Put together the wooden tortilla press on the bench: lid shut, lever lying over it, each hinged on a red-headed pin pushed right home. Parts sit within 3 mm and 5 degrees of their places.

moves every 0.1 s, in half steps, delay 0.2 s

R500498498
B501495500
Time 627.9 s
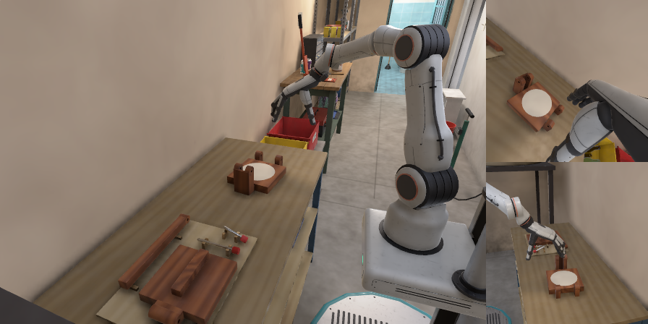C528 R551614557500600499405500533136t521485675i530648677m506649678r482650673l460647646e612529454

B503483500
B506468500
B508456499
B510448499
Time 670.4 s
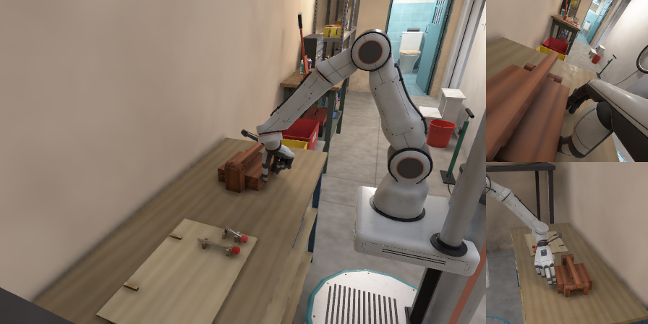C528 R524669539484598510558501581069t516523676i531614678m509612678r486557594l470555584e589533474

R426498534501492504500t510496500i505497500
R428498532t510496500i505497500
R428498532501492502500
R428496532
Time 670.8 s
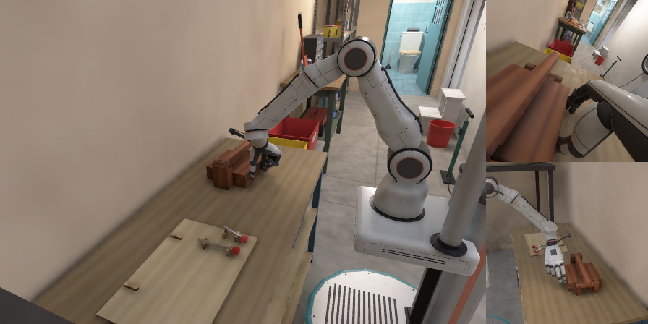C528 R511669545484598509556502583070t520521676i532612678m509612678r486557594l470555584e581538478

R428496532501492504500t507498501i504498501
R429496530501492504500i504499501
R431496531
R435496530503494505500t506499500i503499500
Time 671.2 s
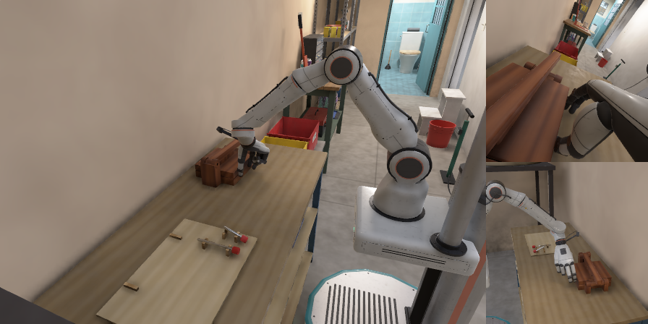C528 R499669552484598508554502584071t522520677i534611678m509612678r486557594l470555584e574544482

R445496524503492505500t505499500
R463496516
R482494508501496502500i502499500
Rt504500500
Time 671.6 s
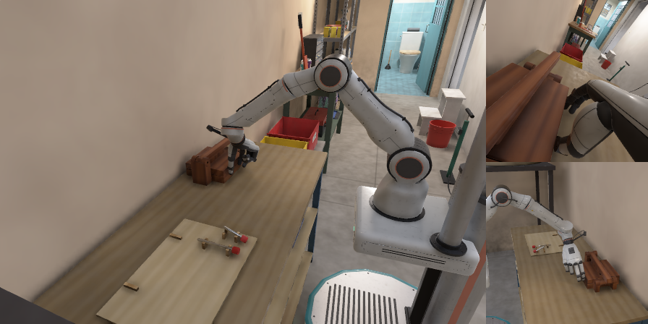C528 R488669556483598508551502586070t523520677i535612678m509612678r486557594l470555584e567551485

Ri501500499
Rt503500500
Rt502500500
R493494502
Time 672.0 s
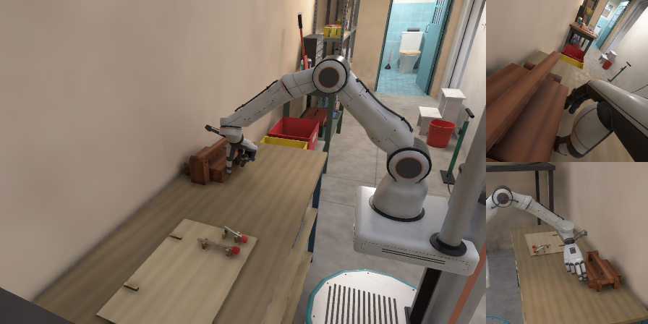C528 R487669557483598508551502586070t524520677i535612678m509612678r486557594l470555584e567552485

R491494504t501500500i500500501
R488494505501498502500t501500500
R486494507t501500500
R484494506i501500500
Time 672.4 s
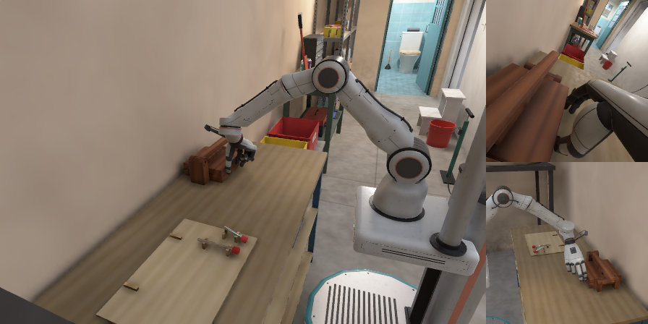C528 R486669557482598508551502586070t522520677i534612678m509612678r486557594l470555584e566552485

R484496506
R484496506
R484494506
R484494508
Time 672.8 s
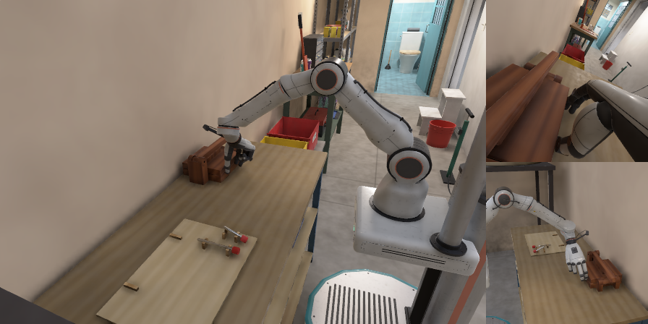C528 R485669558482598508551502586070t521521677i533612678m509612678r486557594l470555584e565553485

R482494508
R482494508t504500500i503500500
R482494508501496504500t505500500
R505498497501498502500
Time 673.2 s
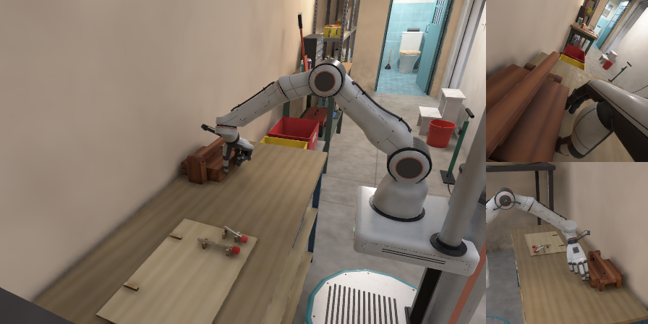C528 R483669559482598508551502586070t520521676i532612678m509612678r486557594l470555584e564555486

Rt506499500i504500499
hold
R502496500t501499500i499500500
hold
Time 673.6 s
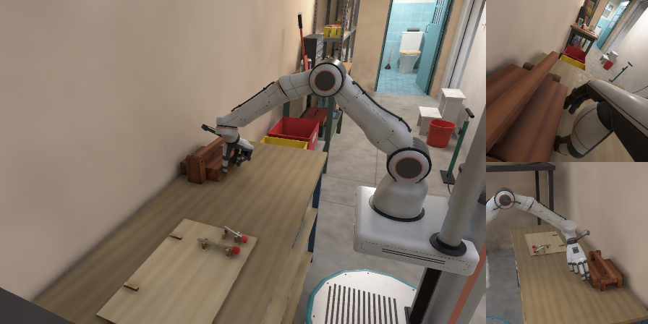C528 R483669559482598509551502586070t523521676i536612678m509612678r486557594l470555584e564554486

Rt500499501i498500501
R509488498500498502500t499500500
R518470492t499500500
R520448493t498500500
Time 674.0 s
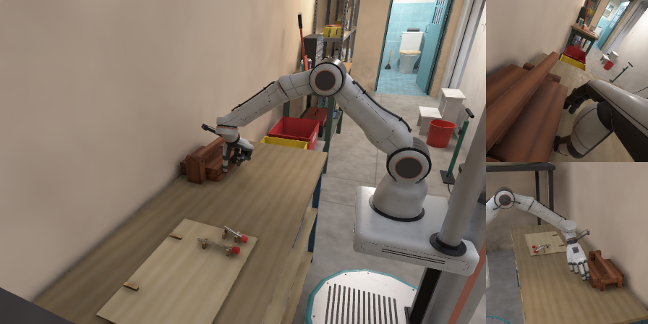C528 R483669559481598509550502587071t524520677i534612678m509612678r486557594l470555584e565554486

R512430495t498500500
R493430504
R466444514
R445468522
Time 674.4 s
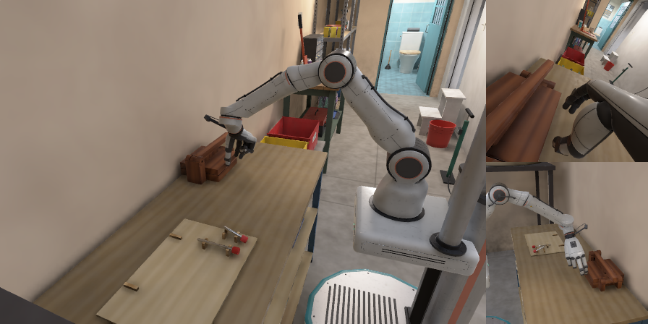C528 R485657558480598509549502587071t521520677i534612678m509612678r486557594l470555584e570548484

R434486527
R438498526
R445500524
R461498517
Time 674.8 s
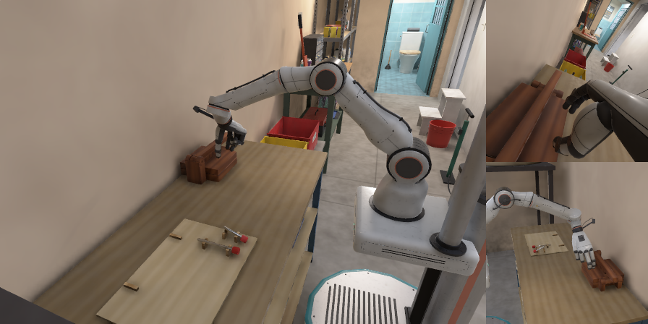C528 R473651563481598508550502587071t521520677i534612678m509612678r486557594l470555584e565554486

R475496510
R488496505
R493498502
R491498504
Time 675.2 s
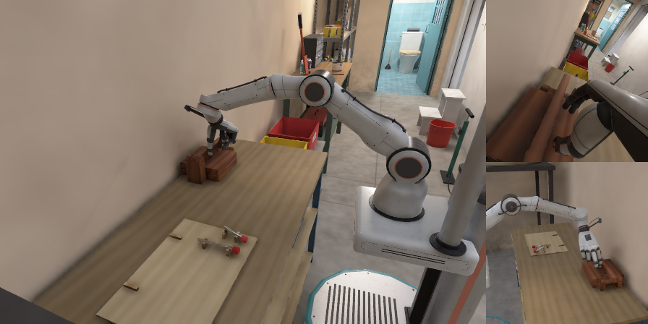C528 R466651566481598508550502587071t521520677i534612678m509612678r486557594l470555584e558563489

R491498504
R495498503
hold
hold
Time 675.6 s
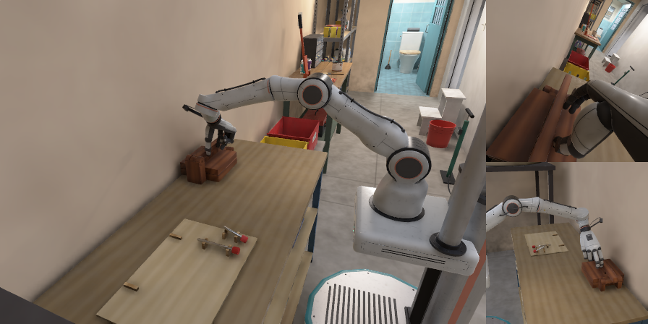C528 R464651567481598508550503587071t521520677i533612678m509612678r486557594l470555584e557565489

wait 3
R502498499
hold
hold
R500498500
R498498500
hold
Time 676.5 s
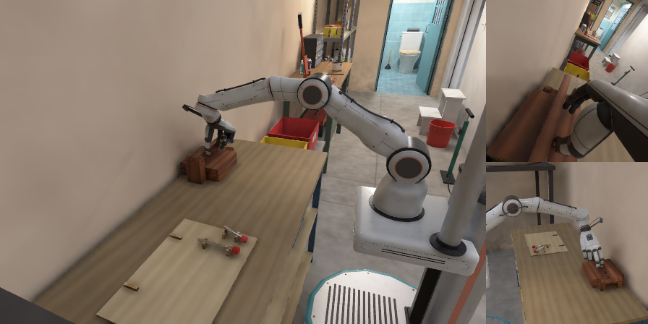C528 R464651567481598508550503587071t521520677i534612678m509612678r486557594l470555584e557565489

hold
hold
R523492491
R548486481
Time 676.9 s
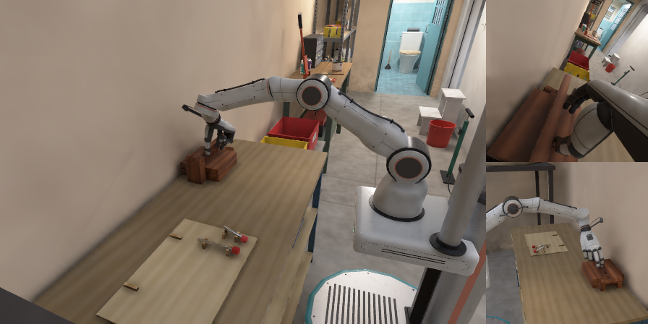C528 R463651567481598508550503587071t521520677i533612678m509612678r486557594l470555584e556566489

R567478469
R570478457500500498500t500503500i500497500m500497500
R552484430501500496500t500509500i500491500m500492500
R529496404501498494500t500512500i500488500m500488500
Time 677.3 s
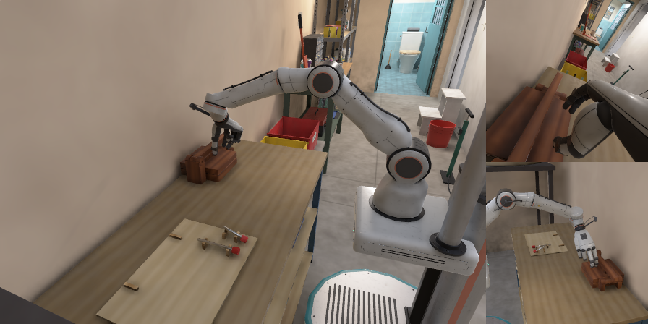C528 R471648563480598508550503587071t521520677i534612678m509612678r486557594l470555584e563556486

R510504383502498490500t500511500i500487500m500488500
R500508379502498490500t500510500i500494500m500490500
R495510375502498490500t500503500i500494500m500495500
R497510378502498490500t500503500m500497500
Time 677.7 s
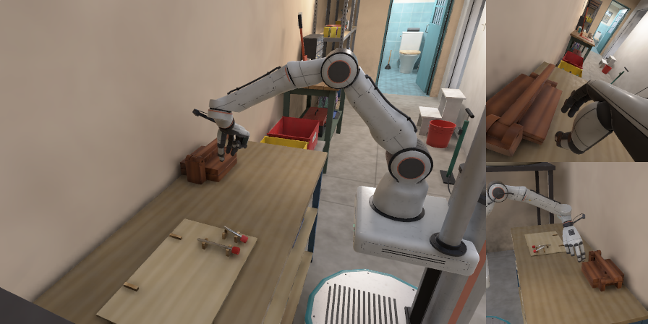C528 R479647541484598510548499588044t521533677i534598678m509598678r486557594l470555584e570546477

R496510373500498490500t500502499i500497499
R497510378500496490500t501512497i499494498m500494498r500501497l500501498
R495510375500496492500t500502500i500499500m500499500r499500500l500501500
R496510373500496492500t500507499i500497500m500497499r500501498l500501498
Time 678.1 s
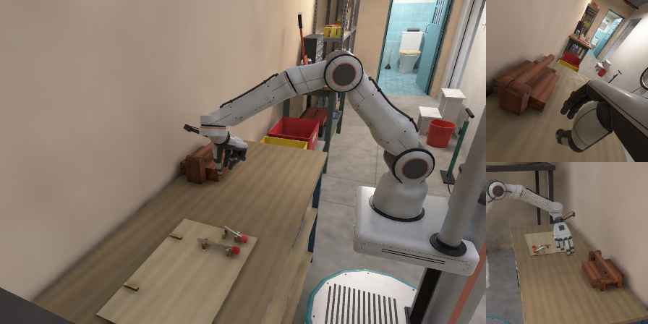C528 R478649514490599513547494588035t521538676i534594678m509594678r486557594l470555584e568546466

R495510375502498490500t499495502i501503501m500503501r500500502l500500501
R495510377502498490500
R496512373500496492500
R495510375500496492500i500501500
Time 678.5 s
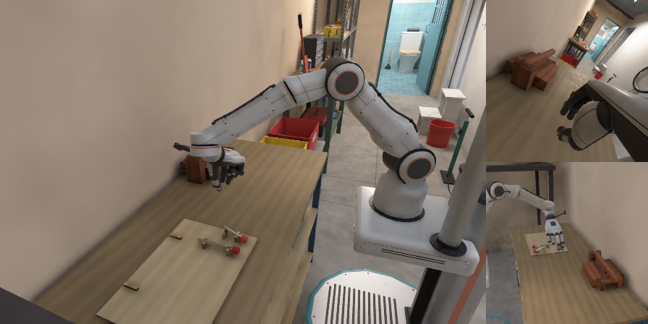C528 R477651488496599515544488589029t521542676i534592678m509592677r486557593l470556584e565548455

R497510378500496492500
R497512378500496492500
R495516375502496492500
R495518377502498492500
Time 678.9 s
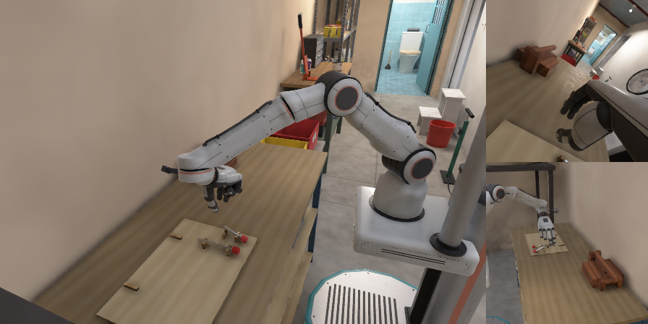C528 R476654461501599517541484590034t521539677i534594678m509594678r486557594l470556584e560555444

R497520378501498494500
R497520386501496494500
R499518409
R500512438499498496500
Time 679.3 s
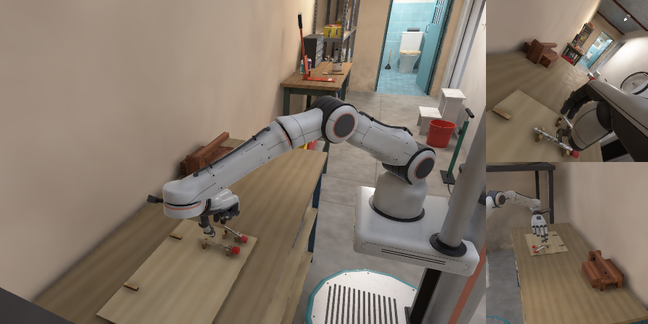C528 R475657435506598520539479590034t521538677i534594678m509594678r486557594l470556584e555568430

R499504471
R500502490
hold
hold
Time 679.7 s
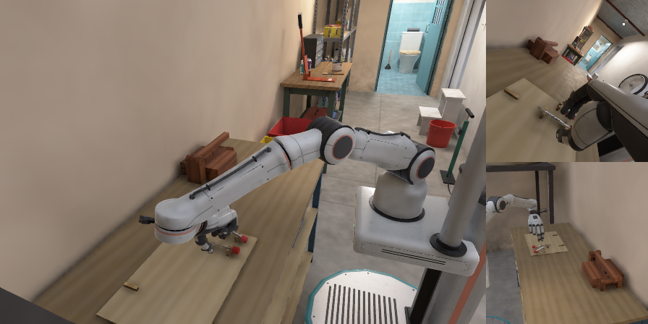C528 R475660424508597521537478590034t521538677i534594678m509594678r486557594l470556584e553578423

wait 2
R501498502
hold
R501498502
hold
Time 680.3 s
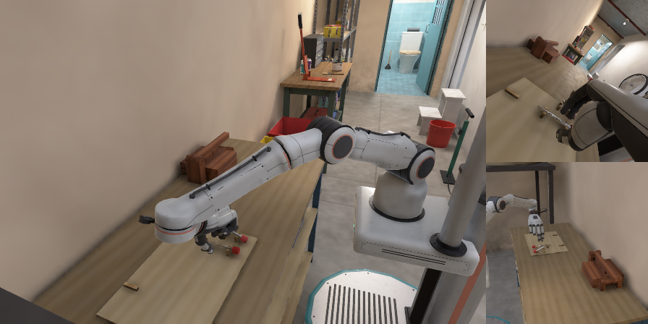C528 R475660424508598520537478590034t521538677i534594678m509594678r486557594l470556584e552578423

hold
R500508518t500505499i500497500m500498500
R497520536t501506499i500498500m500499500
R496528540t502517496i499493498m500494498r500500497l501500498
R498530533498502501500t501500500i500499500m501500500r499500500l501500500
